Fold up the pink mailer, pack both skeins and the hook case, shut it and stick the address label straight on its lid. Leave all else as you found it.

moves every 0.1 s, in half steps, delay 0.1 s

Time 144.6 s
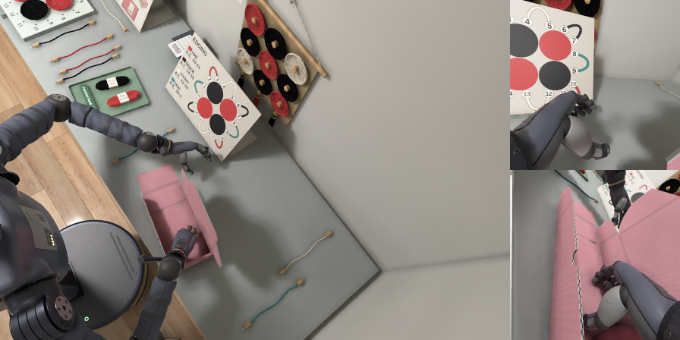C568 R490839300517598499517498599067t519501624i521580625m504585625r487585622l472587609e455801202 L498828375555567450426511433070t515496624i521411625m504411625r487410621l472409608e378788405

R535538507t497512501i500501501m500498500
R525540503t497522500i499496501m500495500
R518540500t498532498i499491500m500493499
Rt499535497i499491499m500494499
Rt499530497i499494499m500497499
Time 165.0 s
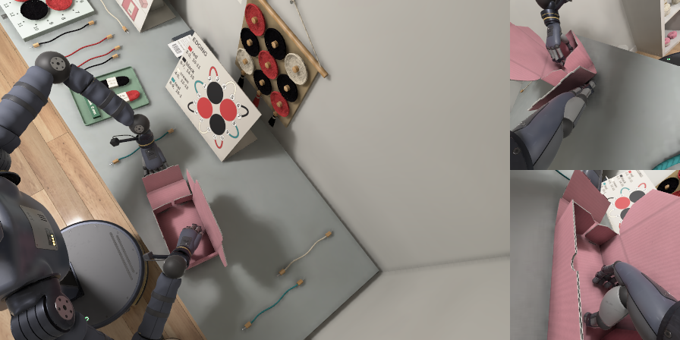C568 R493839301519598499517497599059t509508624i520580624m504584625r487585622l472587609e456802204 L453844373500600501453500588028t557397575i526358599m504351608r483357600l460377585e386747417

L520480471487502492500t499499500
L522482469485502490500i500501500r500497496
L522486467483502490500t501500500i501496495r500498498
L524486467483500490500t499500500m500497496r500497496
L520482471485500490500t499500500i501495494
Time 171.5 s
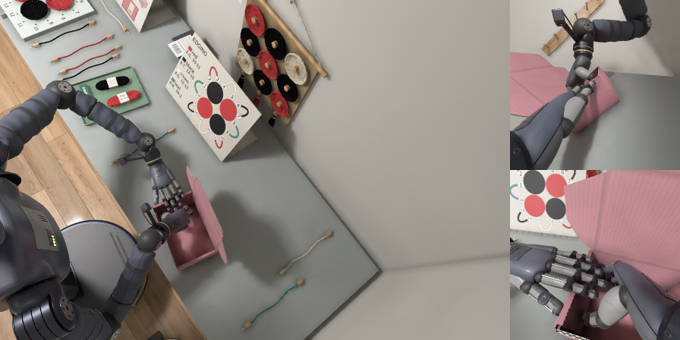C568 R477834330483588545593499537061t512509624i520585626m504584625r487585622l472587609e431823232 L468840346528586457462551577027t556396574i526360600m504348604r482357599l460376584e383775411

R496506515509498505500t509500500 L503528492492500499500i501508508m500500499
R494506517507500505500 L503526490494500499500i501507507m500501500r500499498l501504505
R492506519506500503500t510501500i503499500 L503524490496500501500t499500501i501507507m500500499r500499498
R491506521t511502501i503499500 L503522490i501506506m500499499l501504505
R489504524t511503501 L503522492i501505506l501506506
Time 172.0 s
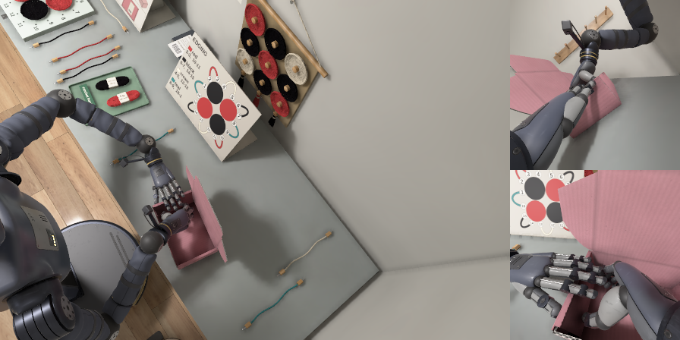C568 R477834331481585550593500537062t512507624i520583625m504584625r487585622l472587609e430823231 L469841344533578446465563570028t557396574i527360600m504347602r482356597l460376585e381784407

R487504524t512504501 Lt500500501i501504505
R487506524i503500500 Li500503504
R489506522t515505500 Ll499503503
L502522488i500504505
Rt517506500i504500500 Lt498500501i500504505
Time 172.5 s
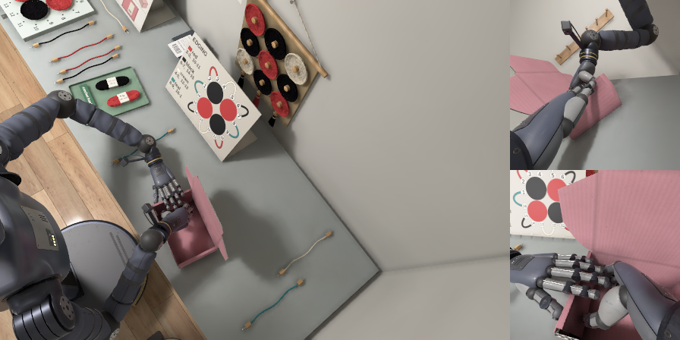C568 R477834332481585549593500537062t510507624i520584625m504584625r487585622l472587609e430823232 L469841344534577446466564569031t558397574i527356597m504346602r482356597l461377586e381785407

Lt496499501l500503503
Rt518507501i504500501 Li499507507
Rt519507501 Lt495499500i499507508l500503503
Rt519507500 Li500506506
Rt520508500 Lt495499501i500506506
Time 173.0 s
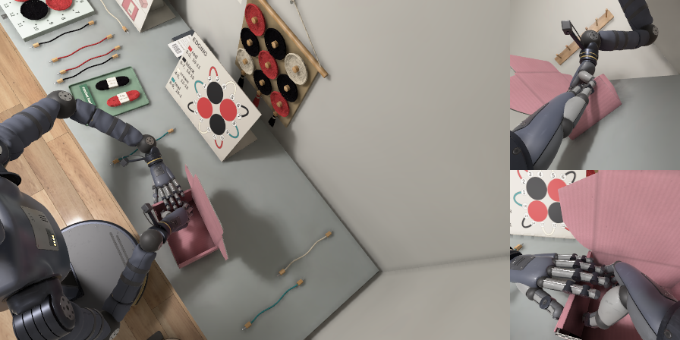C568 R477834332481585549593500537062t511508624i521584626m504584625r487585622l472587609e430823232 L469841344533577445466564569031t557397574i526356597m504346602r482356597l460377585e381785406

R490506519504500503500 L504518487507498505500t495499501i500506506
Rt521508499 L504514485504498503500t492498501
Ri502499500 L504514483504498503500t492498501
Rt521508499i501499500 L506512483505498505500t491498501
Rt521509499i500499500 L506510483t492498501i501504504l500503504
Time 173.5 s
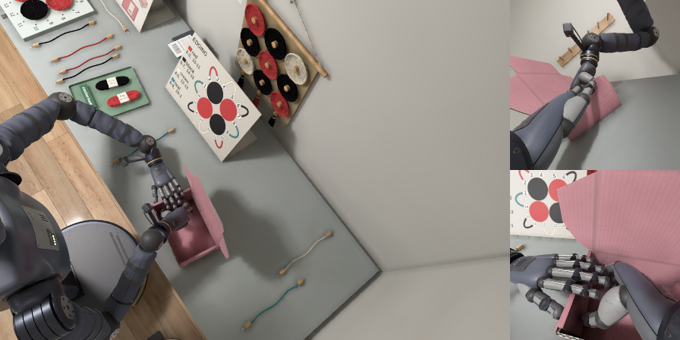C568 R476834333480584550593500538062t513508624i523585626m504584625r487585622l472587609e430823232 L469841344535574443468567567030t557397574i526358599m504346602r482356597l460377585e380786406

R492504515 L506508485
R492504515t522509499 L504508485509498505500l501503504
R492504515t522509499i499499500 Lt491497501i501501502
Rt522510499 Lt491497500l501503503
Lt493497500l501502502
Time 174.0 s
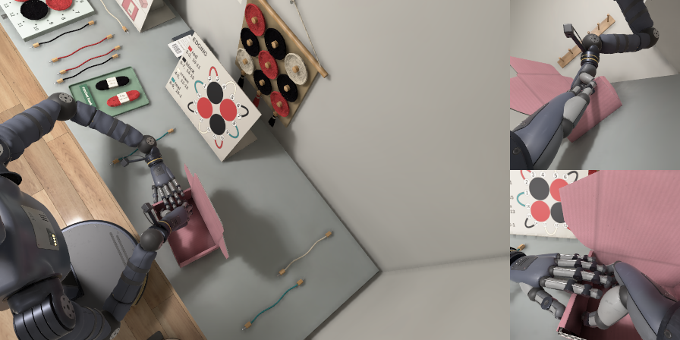C568 R476834333479584550592500539061t514508624i522584626m504584625r487585622l472587609e430823232 L469841344535574442468567567030t557397575i526358598m504346602r482356597l460377585e380787405

Lt492497500i502502502l501502503
Li502502502l501503503
Ll501503503
Ri499500500 Lt492497500i501502502l501502502
Lt491497499l501503503
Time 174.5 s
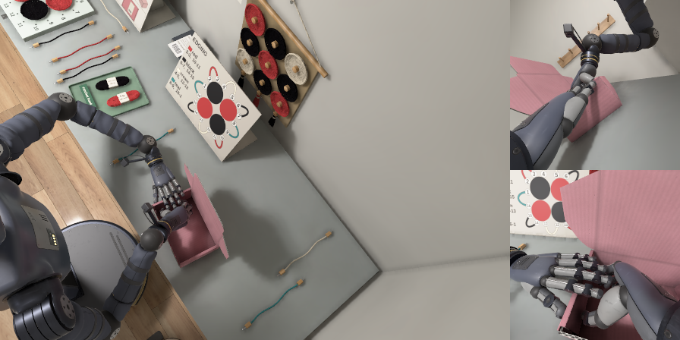C568 R476835334479584549592501539060t516509624i521584626m504584625r487585622l472587609e430823232 L469841344535574442468567567030t557397575i527357597m504346602r482356597l460377585e381786405

hold
Rt517509499 Lt493497500
R495498509502504500500t515506499 Lt491497500
Rt514505499 Li501501502l501503504
Rt513505499
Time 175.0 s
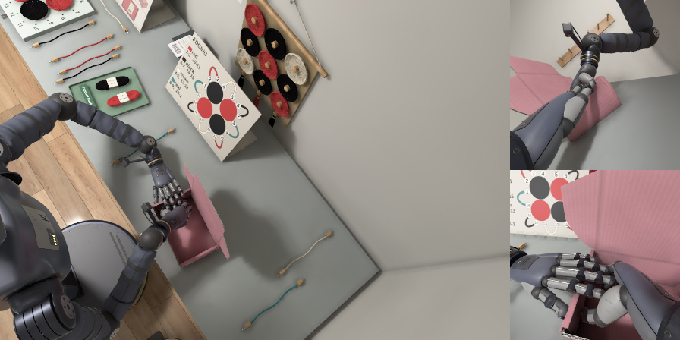C568 R476835334479585549592500539057t519513624i521584626m504584625r487585622l472587609e430823232 L469841343534574443468567567030t556396574i527357597m504346602r482356597l460378585e381786405

R495496511t513504499 L504506485505498505500
R496496513t512503499 L506508483503498504500t491497500i501501502l501503503
R496496515t512502500 L506508483503498504500i501502502r500499500
R494496515t513501500 L506508483t490497500i501503503
R492498515i501500500e505500505 L506508483505498505500r500500501
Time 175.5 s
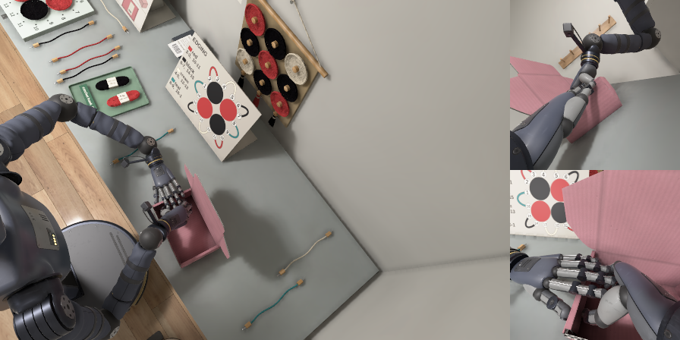C568 R476834335480584550592500538057t515512624i521584626m504584625r487585622l472587609e430823233 L470841343535572441469569566031t556397575i526355596m504346602r482355597l460379586e381787405

Rt514501500e510498503
R492500513t515500500 Lt490496499i501504503
R492500515t515499500 Li502502502r499501501
Lt489496498i502504503l501501501
Rt516498500i500500499 Li502502501
Lt489496498i502504502r499501500
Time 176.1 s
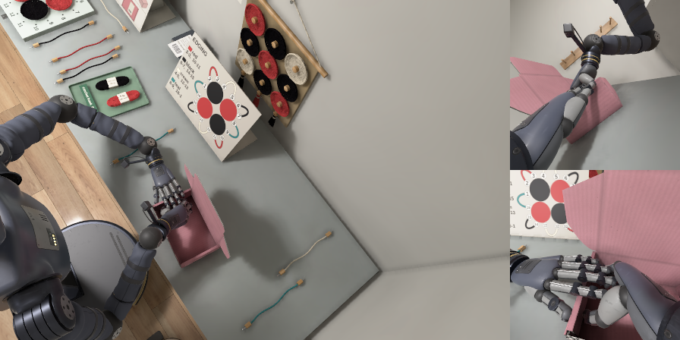C568 R476834335480584550593500538057t513512624i521584626m504584625r487585622l472587609e432822232 L470841343536571440469570564031t556397575i526356597m504346602r483355598l460379587e381788404

Rt516498500 Lt489495498i503502500r499500500
R490502513502502502500t516498500 L504510485511498507500t488495499i503501499r500500499l501500501
R489502512504502503500t517498500 L504510487513498508500t488496500i502501499
R491504509509502505500t517498500 L503510490516498512500t489497501i501500498r500502502l501501502
R493504509509502505500i500500501 L501514490516498512500t488498502i501500499r500501502l501502502
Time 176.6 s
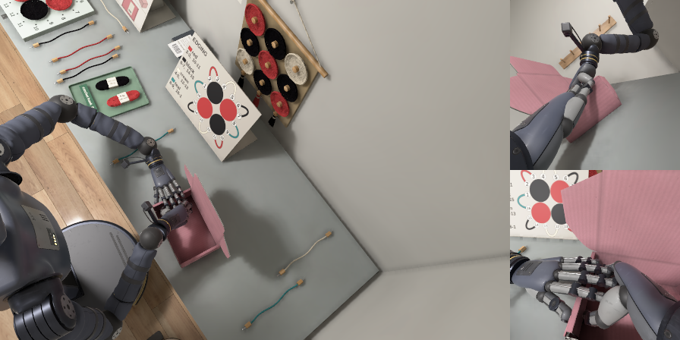C568 R476834335479583551593500538058t513511624i521584625m504584625r487585622l472587609e431822232 L470842343536573441469569566028t556395572i528358597m504346602r482354595l460376584e381788404

R491504509509502505500t517497500 L501518492516498512500t489498502i499500501r500502502l501503504
R491504509509502505500 L501522494518498514500i499499501
L501526494518498514500i498500501r500502502l501504505
R491506511t518496500 L501530494518498514500t489499504i498500502m500501501l501506507
R493506511t518495500 L501534494518498514500t490500505r500500501l501507508
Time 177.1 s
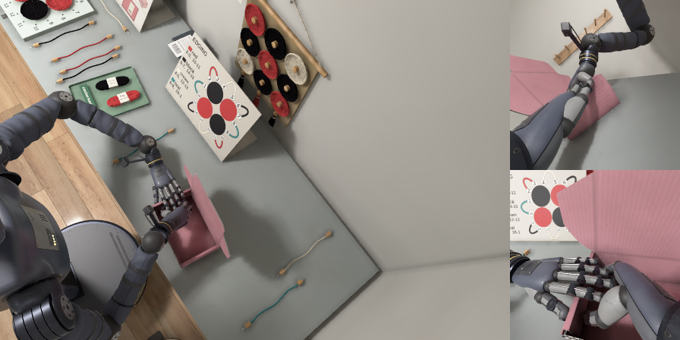C568 R475834335476580555592500539058t513512624i521584626m504584625r487585622l472587609e431822229 L469842344533577446467563570028t555394570i528356594m504346601r482355597l460374581e381785406

L501536494518498514500i499501503r500502503
Rt518494500 L501538494t490500506i500502504m501501502r500502503
Lt489500506i500504506
Rt518493500 Lt490501506r500503504l502506507
Lt491501507i500508510l502506507
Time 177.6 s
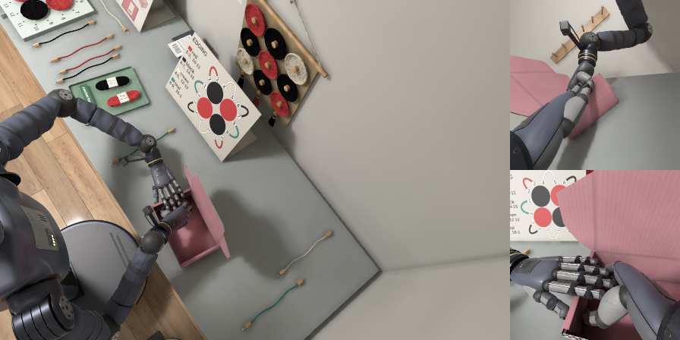C568 R475835335477580556592500539057t513512624i521584626m504584625r487585622l472587609e431822229 L469842344532579448467561572032t554394572i526351589m504345600r482354596l459375583e382783407

Rt518492500 Lt491501507i501508511r501504504l502506508
Lt491501506i501508511
Rt518491500 Lt491501505i500509510l502508509
L501542492518496514500l502507508
Rt518490500 L499542494525496519500
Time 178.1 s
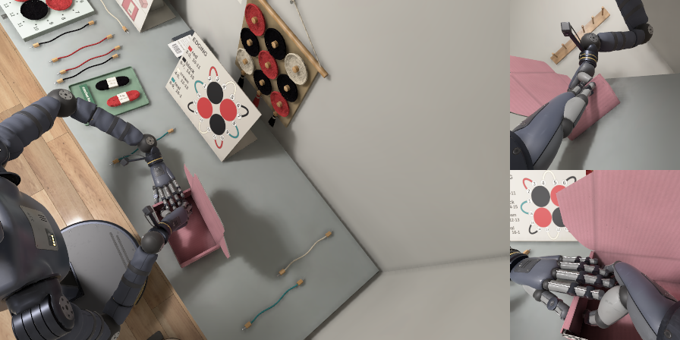C568 R475834335477580556592500538058t513512624i521584626m504584625r487585622l472587609e431822229 L469841345531580448467560573033t554397577i527352592m505346602r483357600l460377585e382782407

L498544498529496520500t492500503i500510511r500499499l501506506
Rt518490500 L496544501531496520500t491499503i501511512r500498498l501507507
Rt518489500 L494544503531494522500t491499502
L495546505531496522500i501512513
Rt518488499 L497548504529496520500t493499502i501512513m500501500
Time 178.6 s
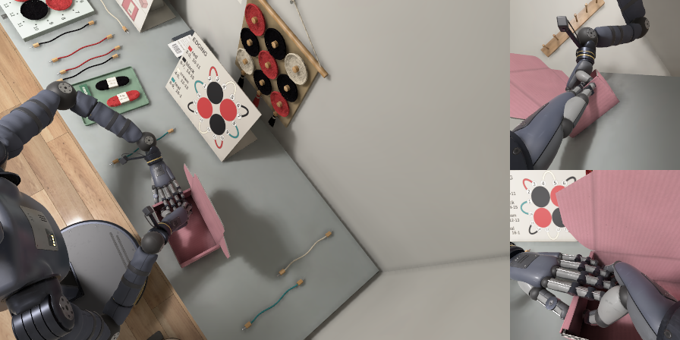C568 R476835335477579556592500538058t513512625i521584626m504584625r487585622l472587609e431822229 L467840346526587458463549579034t553398578i526352592m505346602r482356598l460377585e383776410

L496552503526496517500t492498501i501513513
Rt518487499 L496554503522496515500i501513513m500501500
Lt494498500i501512512
Rt518487499 Lm500499500
Lt495498499i502511511
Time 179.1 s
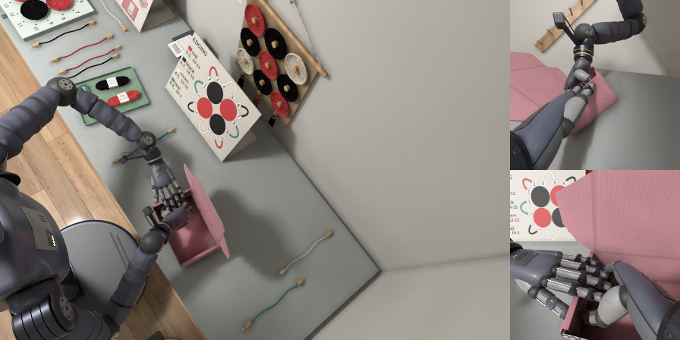C568 R476835335477580556592500538058t514511624i521584626m504584625r487585622l472587609e431822229 L467841347524590463462544581031t554396576i527355594m505347602r483355597l460376583e385772411

Rt518487499 Lt495498499i501511509m500500501l501507508
Rt518487499 Lt495498499i501511510m500502502
Rt518486499 Lm500504504l501508509
L496548499516496516500t495498500i501509509m500504505
R491504511 L494550501i501507509m499503504l501509510
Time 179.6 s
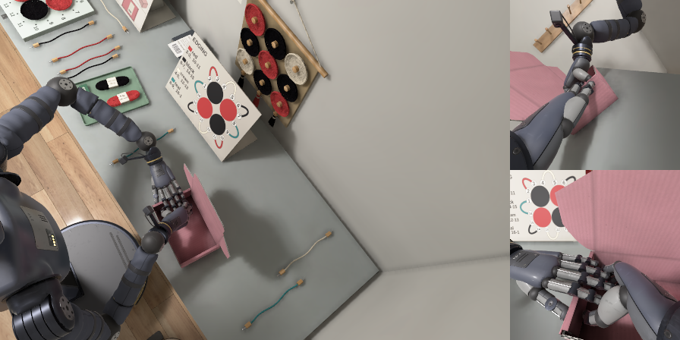C568 R476835335477580556592500538059t513510624i521584626m504584625r487585622l472587609e431822229 L467841347525590464461543582029t555396574i527358596m505346600r483354596l460375582e385771412

R489508512 L494550501519496518500t495499500i501509510r499502503l501510511
L492552503519496520500t496499500i501508510m499504505
R489510512 L492554503i500510512r499503504l501511511
R492510513t517486498 L492558503517498518500i500511512m500505505l501511512
Lt495498500i500511512m500505505r499505505l501511512
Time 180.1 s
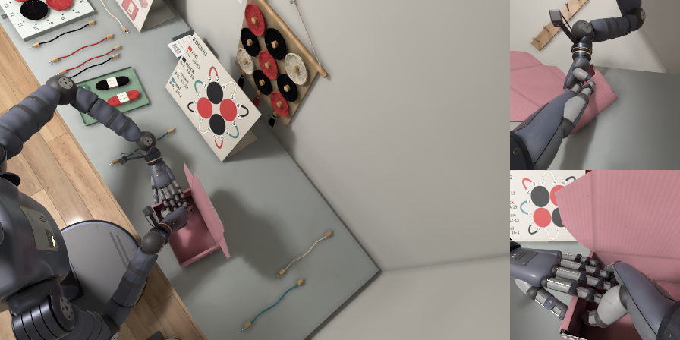C568 R476835335477579556592500538059t514510625i521584626m504584625r487585622l472587609e431822229 L467840348524591466461541583031t554396575i527355594m504345600r482353595l460376583e385770412

Rt516486498 Lm500504505l501511512
R490508513 Lt496499500i501510512l501511512
Rt516487499 Lt497499500m500502503r500503503l501511511
Li501512514r500503503l501511512
Li501515516
Lt498499499r500502503l501512511
R492506513t516488499 Li500517518m500504505l501512512
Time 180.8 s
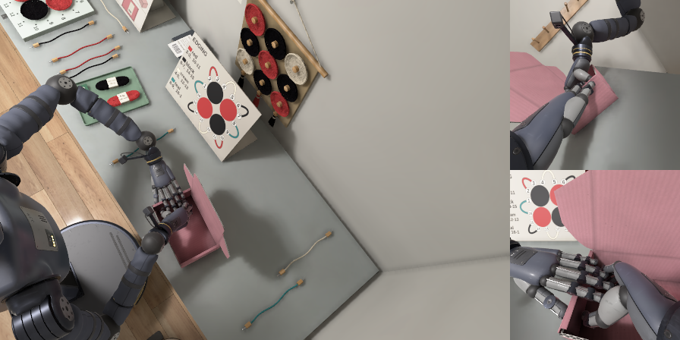C568 R476835334477579556592500538060t514509624i521584626m504584625r487585622l472587609e431822229 L467840348524591466462541583032t554396575i527353593m504346601r482358600l460375583e385770412

R493506511 L492560501i501516517m500504505r500501502
R495504507t516489499 L492556503i501517517m500504504r500500501l501512511
R497500504 L492554503t497498499i500518518m500503503
R498498502t516490499 L492554503i500517517m500503503r501500500
R500498502t515493499 L492550501512496517500t497497498i500517517m500502502r500502502
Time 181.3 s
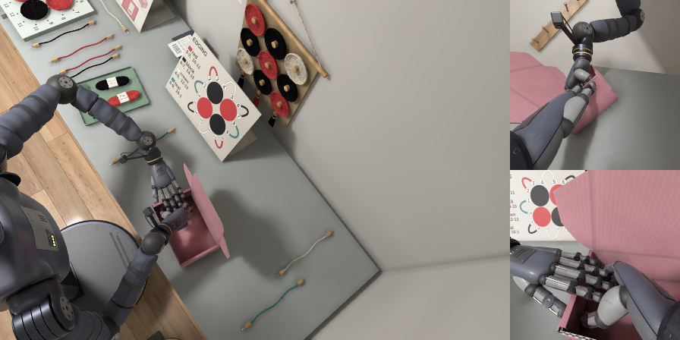C568 R476835334477579556592500538063t517506624i521584626m504584625r487585622l472587609e431822229 L467840348524591467462540583030t555397576i527355595m504348604r482354596l460379586e386769412

R500500502t513495499 L494548501510496515500t498498497i500518517
R501500504t511497499 L494542499510496515500m500501500r500502502
Rt509498499 L494538499508494515500t494496497i500516516m500498498r500503503
Rt508500500 L496534499506496511500t492495496i500515514m500497497r500501501l501509508
Rt507501500 L498530498503496510500t500497495m500497497l501508507
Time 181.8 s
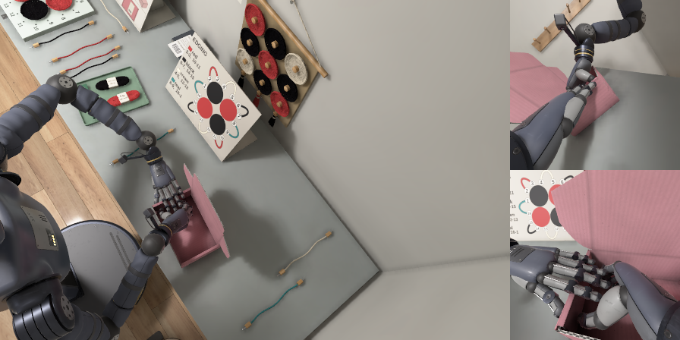C568 R476835333477579556592500538066t520504624i521584626m504584625r487585622l472587609e430822228 L467839347524590465461542582030t556397576i527357598m504349604r482356599l460381589e385769412

Rt506502500 L497526496503496508500t498497495i500514513r500500499
Rt505503500 L499522496503494508500t497496495l501506505
Rt504504500 L499520496503496508500t495496496r500499498
Rt504505501 L500518498503496506500i499510509r500499497l501504504
Rt504506501 Li499508506r500498496l501502503
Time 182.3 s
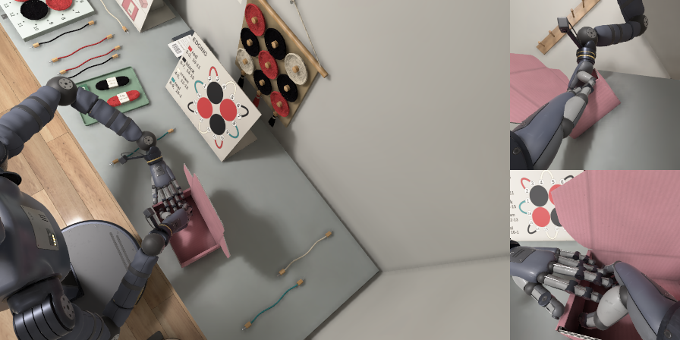C568 R476835333476579556592501538065t518504624i521584626m504584625r487585622l472587609e430822228 L468838346525589461462546580026t558395572i527363604m504347602r482358602l461384591e385772412

Rt503507501 L498520500t493498500i499507505r500497494l501502502
Rt503507500 Li499505504r500496493l500499500
R503500504t502507500 Lt493498500i499505504r500496493l500499499
R502500502 L500514500i500504503r500499499l500499499
R504500497t502505500 L500510500t493498501i500503502r500502503l501501500
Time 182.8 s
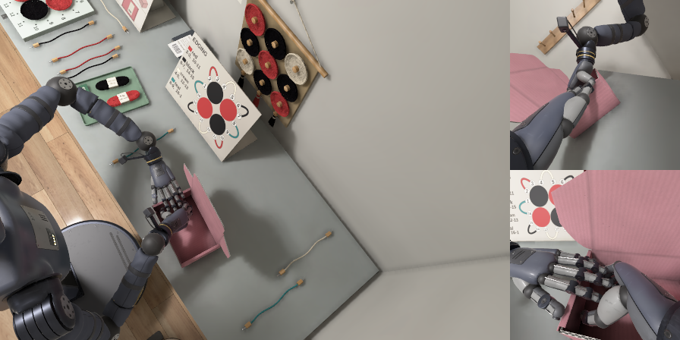C568 R476835334476579556592501538060t517509625i521584626m504584625r487585622l472587609e430822228 L467839346525589461461546580025t558395571i526365605m504347602r482354595l460379587e384772412

R505500495 L500504502t493498501r500502504
R507500493t501502500 L498498502t492498502i500500501r500500501l501500500
R507500491t498498500 L498494502503498506500t492498502i500499499l501500499
Rt497497500 L498490502t501501502i500497498l500499497
Rt497497500 L500488500t504502501i501492493l500498497
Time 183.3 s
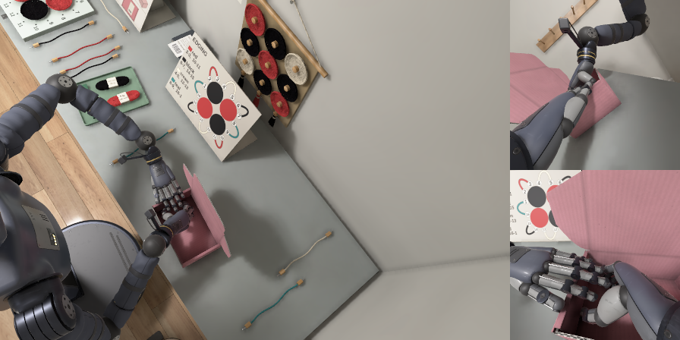C568 R477835332476579557593501538057t518512625i521584626m504584625r487585622l472587609e431822227 L467837347524590463460544580023t550393573i526365605m504347602r482355597l461380589e384770413

Rt498498500 L500492500t502501501i501493493l499497496
Lt502501501i500495494l499497495
Lt502501500i500498497
hold
Lt502501500i500497497
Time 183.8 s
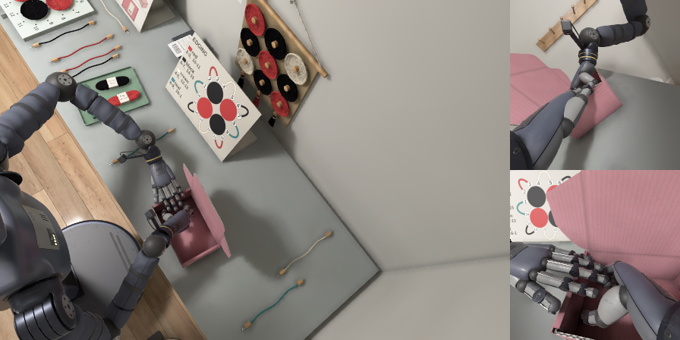C568 R477835332476579557593501538059t515510625i521584626m504584625r487585622l472587609e431822226 L467836347523590463459543580028t554396574i526359600m504347602r482355597l461380589e385768413

Lt501500500
R498500498 L498500498i500497497
R496498499 L496498499i500498497
hold
L498500500t501500500
